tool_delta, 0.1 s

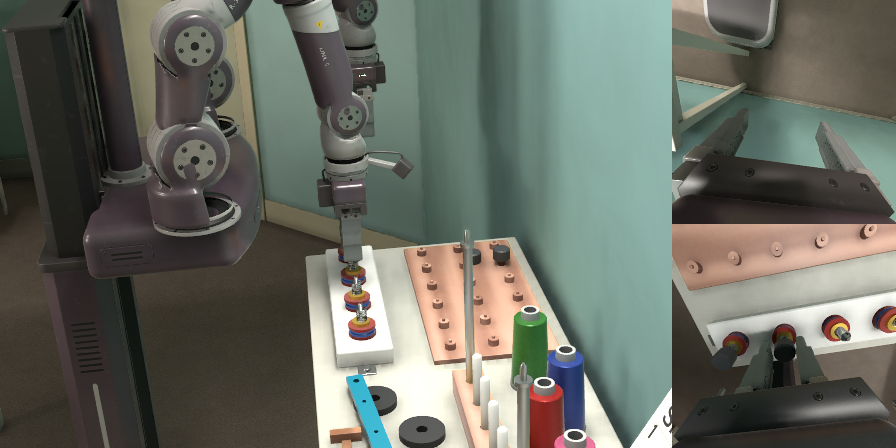R -28 706 1490, -1 100 -1, 7 -1 -100, 34. L 6 655 1943, 0 100 0, -8 0 100, 94. Base. Camera 776, -3 41 91, 100 7 0

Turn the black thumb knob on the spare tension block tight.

R500500500500500500487 L500500500500500500500 B500500500
